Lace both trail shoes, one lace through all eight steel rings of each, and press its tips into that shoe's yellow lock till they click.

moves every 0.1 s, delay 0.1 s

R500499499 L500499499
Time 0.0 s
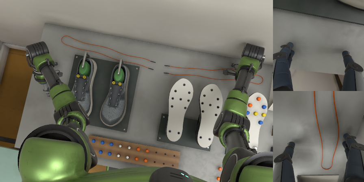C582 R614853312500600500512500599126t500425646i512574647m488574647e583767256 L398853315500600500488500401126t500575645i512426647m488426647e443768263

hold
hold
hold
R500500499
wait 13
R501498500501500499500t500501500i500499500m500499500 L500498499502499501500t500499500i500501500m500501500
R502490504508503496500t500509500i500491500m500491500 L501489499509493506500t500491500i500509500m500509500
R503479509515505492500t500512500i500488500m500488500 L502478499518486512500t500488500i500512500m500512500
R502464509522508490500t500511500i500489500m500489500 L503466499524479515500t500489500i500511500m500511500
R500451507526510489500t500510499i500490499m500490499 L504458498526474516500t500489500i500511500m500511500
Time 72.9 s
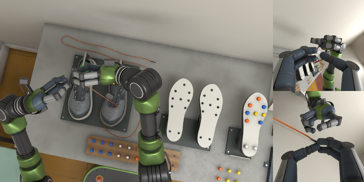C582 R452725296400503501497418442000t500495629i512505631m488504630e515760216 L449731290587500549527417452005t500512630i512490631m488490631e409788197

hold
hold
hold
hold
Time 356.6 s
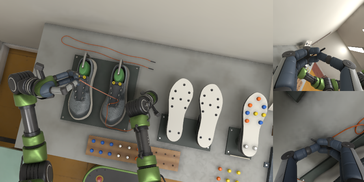C582 R510858287491600499423493437000t500495628i512505631m488504630e515780193 L455740293598488516501422438000t500505628i512495630m488495629e409781212

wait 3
R500499499
hold
hold
Rt500501500i500499499m500499500
Rt500496501i500503500m500503501
Rt500492501i500507500m500508501
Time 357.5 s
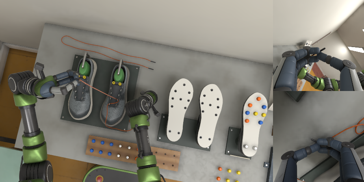C582 R510858287491600499423493437000t500495628i512505631m488505630e515780193 L455740293598488516501422438000t500505628i512495630m488495629e409781212

Rt500491502i500508500m500509501
Rt500493501
hold
hold
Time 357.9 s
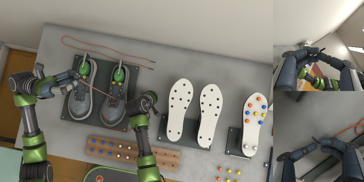C582 R510858287491600499423493437010t500486630i512513631m488513631e515780193 L455740293598488516501422438000t500505628i512495630m488495629e409781212

hold
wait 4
R500494499
R500484499
R500476499
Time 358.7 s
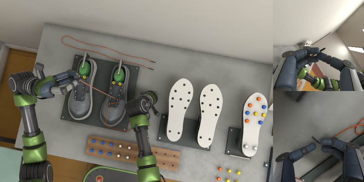C582 R510857287491600499423493437011t500485630i512513631m488514631e515780192 L455740293598488516501422438000t500505628i512495630m488495629e409781212

R501473499
R501478499
R501486499
hold
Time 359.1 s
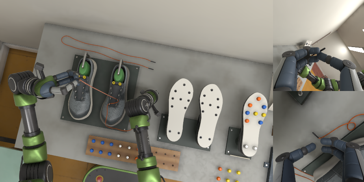C582 R510849287491600499423493437011t500485630i512513631m488514631e515781191 L455740293598488516501422438000t500505628i512495630m488495629e409781212

hold
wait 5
Rt500503500i500496500m500496500
Rt500502499i500498499m500498499
Rt500502500i500497500m500497500
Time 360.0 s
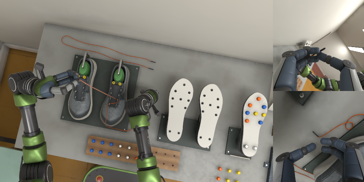C582 R510848287491600499423493437007t500487629i512511630m488511631e515781191 L455740293598488516501422438000t500505628i512495630m488495629e409781212

Rt500502499i500499499m500499499
Rt500503498i500498499m500497499
Rt500501500i500499500m500499500
Rt500502499i500498499m500498499
Rt500500502i500500501m500500501
Rt500501500i500499500m500499500 L500500499
R501494499t500500501i500500501m500500501 L495502500501499501500
R501488499 L491505503501498504500
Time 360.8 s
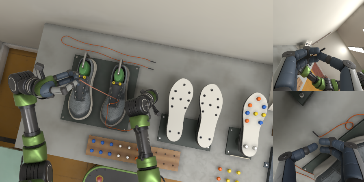C582 R510848287491600499423493437002t500490629i512509630m488509630e515781191 L454740294598488516501422438000t500505628i512495630m488495629e409781212

R502481499501501501500 L494511512502496511500
R503478498501502502500 L503518522503493518500
R504476499503505505500 L510527528504491525500
R505476499505507508500 L512535529505489529500
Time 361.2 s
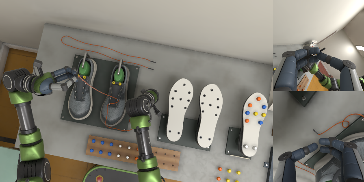C582 R510841287489599501422492438003t500490629i512509631m488509631e516782190 L454747300597505523519425436000t500505628i512495630m488495629e408779215

R502476499506510511500 L511543523506489531500
R499475499505510513500 L508549516506488532500
R495475501504511514500 L506553509506489533500
R493475501504510514500 L504556507505490533500
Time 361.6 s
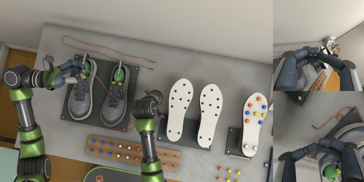C582 R510833287476597509417484447003t500490629i512509631m488509631e518783187 L457764308585537536552443437000t500505628i512495630m488495629e409779216

R490475502503510515500 L504559506504492534500
R490475502503510515500 L504561506503494534500
R489475503503510515500 L504561506502496534500
R489475502503509515500 L504561506500498535500
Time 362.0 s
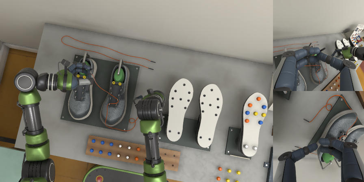C582 R506825288461591516415471457003t500490629i512509631m488509631e520784186 L457785310561565544575470440000t500505628i512495630m488495629e413780214

R488475502503509515500 L504560503499500535500
R489475502503509515500 L503557498499502535500
R489475502503510515500 L502555490500504534500
R489475502503510515500 L500552482502505534500
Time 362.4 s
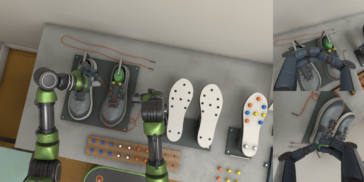C582 R501816290448582524417457465003t500490629i512509631m488509631e521784186 L458806311531585542579501439000t500505628i512495630m488495629e419780214

R489477502503509514500 L499549472504506534500
R490479501502507513500 L499546465505506533500
R491482501502506511500 L503542466505505527500
R493485501502506510500 L509539473504504519500
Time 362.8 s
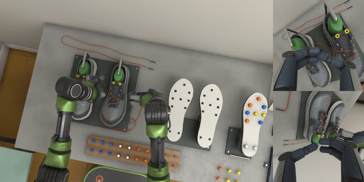C582 R498808291438572532421445472003t500490629i512509631m488509631e521784185 L457823301500589545568533435000t500505628i512495630m488495629e425784205

R495490500 L514533482502502511500
L515526490501501505500
L511516495
hold
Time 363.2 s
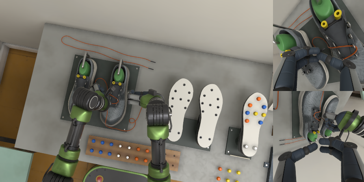C582 R496806291436568535423441474003t500490629i512509631m488509631e522785185 L462833296492588547563540434000t500505628i512495630m488495629e427786200

R500499499
hold
hold
hold
hold
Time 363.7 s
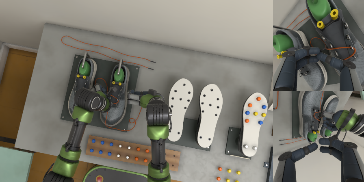C582 R496806291436568535423441474003t500490629i512509631m488509631e522785185 L462834296493588547563540434000t500505628i512495630m488495629e427786200

L499499500
hold
hold
L499499499
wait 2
L503499497503502501500
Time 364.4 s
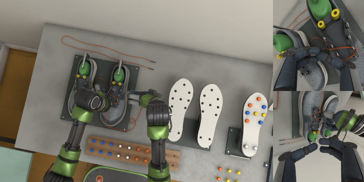C582 R496806291436568535423441474003t500490629i512509631m488509631e522785185 L462834296493588547563540434000t500505628i512495630m488495629e427786200

L506499496506504503500
L508499495506504503500
L508499496
L507500497501501500500
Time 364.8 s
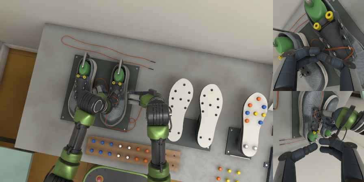C582 R496806291436568535423441474003t500490629i512509631m488509631e522785185 L464833296492585552560546434000t500505628i512495630m488495629e427787198

L506500498
L505500498
hold
hold
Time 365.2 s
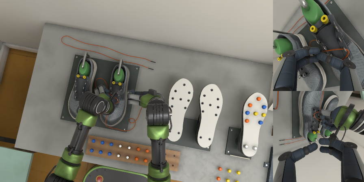C582 R496806291436568535423441474003t500490629i512509631m488509631e522785185 L466834295493585552560545434000t500505628i512495630m488495629e428787198

hold
L499499499
hold
hold
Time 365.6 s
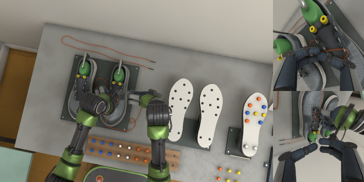C582 R496806291436568535423441474003t500490629i512509631m488509631e522785185 L466834295493585552560545434000t500505628i512495630m488495629e428787198

L502500499498500494500
L504501498496500488500
L505501498494499483500
L505501498494499480500
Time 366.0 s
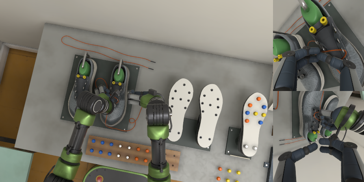C582 R496806291436568535423441474003t500490629i512509631m488509631e522785185 L467834295502587549564536432000t500505628i512495630m488495629e426787198

L505501498495499479500
L504500498496500480500
L503499499497500486500
Lm500501500
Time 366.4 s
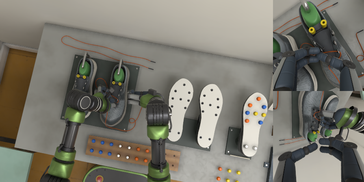C582 R496806291436568535423441474003t500490629i512509631m488509631e522785185 L469835294522587544571517432000t500504628i512494630m488495629e423787198

Lt500501500i500501499m500500501
L502498499t500504502i500498500m500497501
Lt500506502i500496500m500496501
Lt500507502m500496500
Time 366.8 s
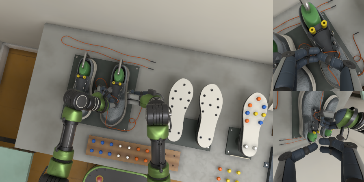C582 R496806291436568535423441474003t500490629i512509631m488509631e522785185 L469835294524587543571515431000t500505627i512493630m488493630e423787198

Lt500507502m500497500
Lt500507503
Lt500506503
Lt500505503
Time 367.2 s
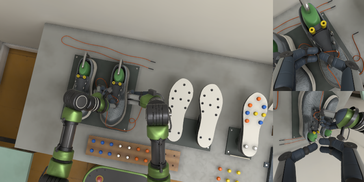C582 R496806291436568535423441474003t500490629i512509631m488509631e522785185 L469834294524587543571515431002t500510628i512490630m488491630e423787198

L501496498t500505503
L500493496
L499490494t500504503
L498489494t500500501
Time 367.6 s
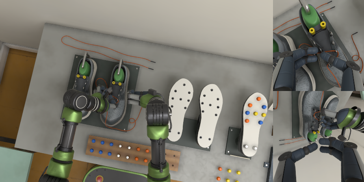C582 R496806291436568535423441474003t500490629i512509631m488509631e522785185 L469833294524587543571515431006t500514631i512490630m488490630e423788197

L498491495t500497499
L498495497
hold
hold
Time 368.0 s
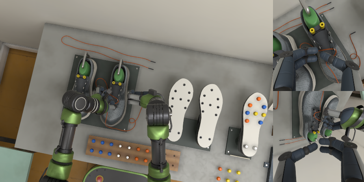C582 R496806291436568535423441474003t500490629i512509631m488509631e522785185 L468831292523587543571515431004t500511630i512490630m488490630e423788197

hold
L498503501495502500500
L496506503490504500500
L495508505487505500500
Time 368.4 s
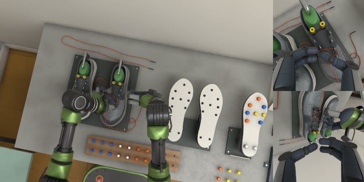C582 R496806291436568535423441474003t500490629i512509631m488509631e522785185 L468832293524589539570512429003t500511630i512490630m488490630e423787200

L495509506487504500500
L498509504490503500500
L500509503
hold
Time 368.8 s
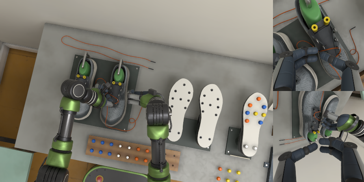C582 R496806291436568535423441474003t500490629i512509631m488509631e522785185 L467835295526593526567502426003t500511630i512490630m488490630e423783208

Lt500495499i500504500m500504500
Lt500495500i500505500m500505500
L501500499t500495500
Lt500495500i500505500m500505500
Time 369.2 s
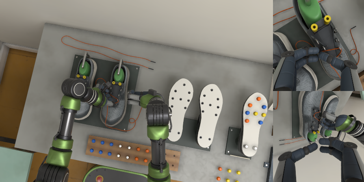C582 R496806291436568535423441474003t500490629i512509631m488509631e522785185 L467836295526593526567502426000t500507630i512494631m488494631e424783208

Lt500499500i500500499m500505500
Li500501500m500501500
Lt500497498i500503498m500502498
Lt500495497i500505498m500502498
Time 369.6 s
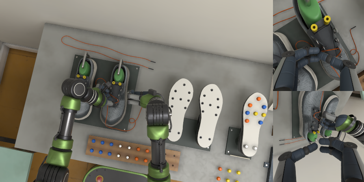C582 R496806291436568535423441474003t500490629i512509631m488509631e522785185 L467836295526593526567502426000t500506630i512494631m488496631e424783208

hold
Lt500496498i500504498
hold
hold
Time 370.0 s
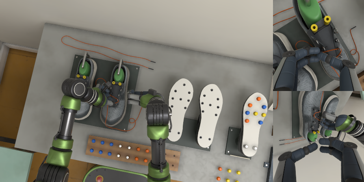C582 R496806291436568535423441474003t500490629i512509631m488509631e522785185 L467836295526593526567502426000t500505629i512495631m488497630e424783208

L501499499505499502500
L502497499510498505500
L503496499513497506500
L503495499514497506500
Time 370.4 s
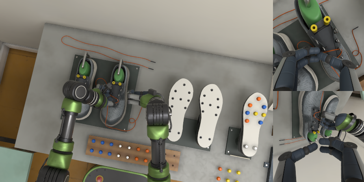C582 R496806291436568535423441474003t500490629i512509631m488509631e522785185 L467835295521591534568512427000t500504629i512495631m488496630e424785204

L503497498509497500500
L504498498505499494500
L503499499501500492500
hold
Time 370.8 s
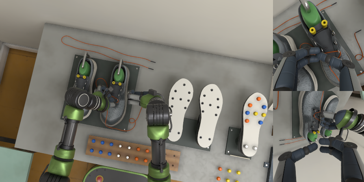C582 R496806291436568535423441474003t500490629i512509631m488509631e522785185 L468835295523588542570515430000t500504628i512495631m488496630e423787200

Lt500500499i500501498m500500499
Lt500504500i500498499m500497500
Lt500507501i500496499m500495500
Lt500507502i500496500
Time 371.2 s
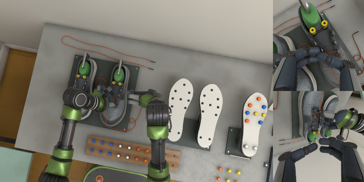C582 R496806291436568535423441474003t500490629i512509631m488509631e522785185 L469835295525587542570514430000t500505627i512493630m488494630e423787200

Lt500507502m500496500
Lt500507503
Lt500507503m500499500
L502499498t500507503
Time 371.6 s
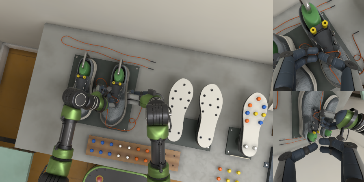C582 R496806291436568535423441474003t500490629i512509631m488509631e522785185 L468835295525587542570514430001t500509628i512491631m488490630e423787200

L500492495501500501500t500507504
L498484492504502502500
L497483490515509505500
L498487490528516508500t500498499
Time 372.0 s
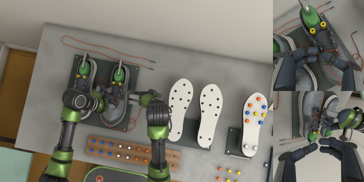C582 R497806291436568535423441474003t500490629i512509631m488509631e522785185 L468831293524585546567519429007t500515631i512491631m488490630e422788196

L500494492537523512500t500496498
L501497495540527516500
L501499497539530519500
L502500498537531521500
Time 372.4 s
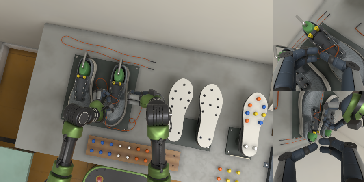C582 R496806291436568535423441474003t500490629i512509631m488509631e522785185 L468829292529564571538561430004t500511630i512491631m488490630e420792182

L502500498535532523500t500499500
L502500498533532525500
L502499498531532527500
L501499499529532529500
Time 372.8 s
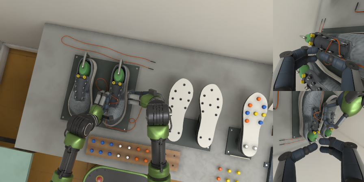C582 R496806291436568535423441474003t500490629i512509631m488509631e522785185 L469829292543544579493589455003t500511629i512491631m488490630e418793174

L502498499528532531500
L502499500527532532500
L502498500525532533500
L501498500524531534500
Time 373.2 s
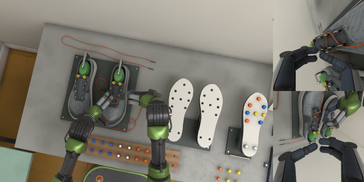C582 R496806291436568535423441474003t500490629i512509631m488509631e522785185 L470828292557538572449586495003t500511629i512491631m488490630e417793172

L501498499523530535500
L502498499522530536500
L502497499521530538500
L503497500520529539500
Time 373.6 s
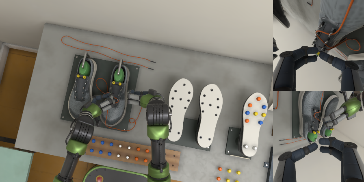C582 R496806291436568535423441474003t500490629i512509631m488509631e522785185 L471828292563548561424553537003t500511629i512491631m488490630e417793171

L503497500520528539500
L503498500519527538500
L505500501516523534500
L506502503513518528500
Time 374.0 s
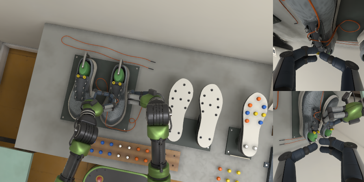C582 R496806291436568535423441474003t500490629i512509631m488509631e522785185 L472828292556563553428506569003t500511629i512491631m488490630e418793172

L505503503508511517500
L503502501504505508500
L500500500
hold
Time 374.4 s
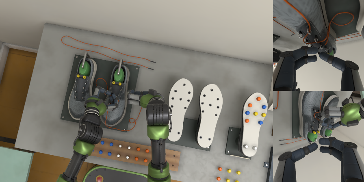C582 R496806291436568535423441474003t500490629i512509631m488509631e522785185 L473829293551568552435491575003t500511629i512491631m488490630e418793173

hold
L501502500505502495500
L503505501509505490500
L505508502509505490500
L506507503506503493500
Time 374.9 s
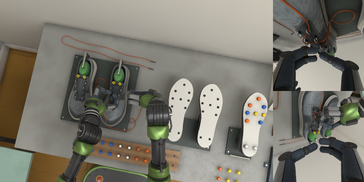C582 R496806291436568535423441474003t500490629i512509631m488509631e522785185 L474830294557561555437490577003t500511629i512491631m488490630e417794171

L505504503503501496500
hold
L501501500
hold
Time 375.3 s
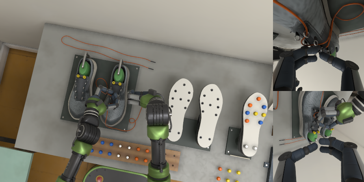C582 R496806291436568535423441474003t500490629i512509631m488509631e522784185 L475831295561556556438490578003t500511629i512491631m488490630e418793171

hold
Lt500496500i500504500m500504500
Lt500495500i500505500m500505500
Lt500495500
Lt500498499i500501500m500501500
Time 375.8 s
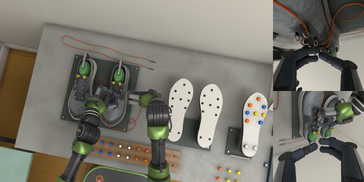C582 R496806291436568535423441474003t500490629i512509631m488509631e522784185 L475831295561556556438490578000t500507630i512494631m488494630e418793171

Lt500496498i500503499m500502499
Lt500496497i500503498
Lm500503499
Lt500497498i500503498
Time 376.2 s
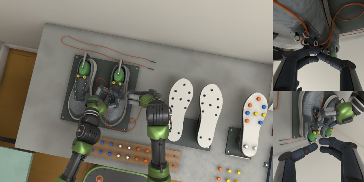C582 R496806291436568535423441474003t500490629i512509631m488509631e522785185 L475831295561557556438490578000t500504628i512495631m488495630e418793171

Lt500498499
Lt500499500i500501499m500501500
hold
hold
